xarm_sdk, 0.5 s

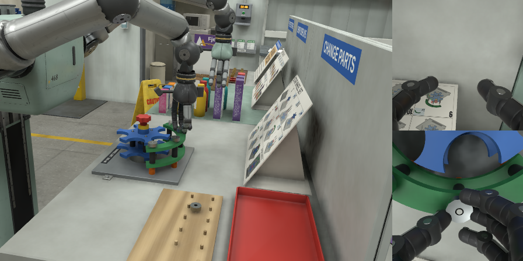R 508 49 115, 0 -1 -100, -41 91 0, 17, tips 0 -16 144, 23 11 144, 0 19 147, -23 7 142. L 588 327 215, 0 -1 -100, 0 100 -1, 41, tips 0 30 145, 23 -102 129, 0 -28 146, -23 -100 131. Base. Camera 704 -1020 495, -13 93 -34, 98 16 6
right.set_servo_cartesian([508.2, 48.5, 115.5, -179.7, -0.3, -155.8])
right.set_gripper_position(116)
right.move_thumb(0.0, -15.6, 143.6)
right.move_index(23.0, 11.0, 144.2)
right.move_middle(0.0, 19.3, 147.0)
right.move_ring(-23.0, 6.9, 142.5)
left.set_servo_cartesian([588.3, 326.8, 214.8, -179.3, 0.0, -179.9])
left.set_gripper_position(273)
left.move_thumb(0.0, 30.2, 144.9)
left.move_index(23.0, -102.1, 129.4)
left.move_middle(0.0, -28.1, 146.4)
left.move_ring(-23.0, -100.5, 131.1)
base.move(0.0, 0.0, 0.0)

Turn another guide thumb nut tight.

right.set_servo_cartesian([509.2, 48.6, 115.8, -179.9, -0.1, -170.0])
right.set_gripper_position(16)
right.move_thumb(0.0, 1.3, 136.4)
right.move_index(23.0, 7.2, 142.4)
right.move_middle(0.0, 1.3, 140.0)
right.move_ring(-23.0, 6.6, 142.3)
left.set_servo_cartesian([588.6, 326.7, 214.7, -179.3, 0.0, -179.9])
left.set_gripper_position(278)
left.move_thumb(0.0, 30.4, 145.2)
left.move_index(23.0, -101.5, 129.7)
left.move_middle(0.0, -28.4, 146.3)
left.move_ring(-23.0, -103.6, 128.0)
base.move(0.0, 0.2, 0.0)
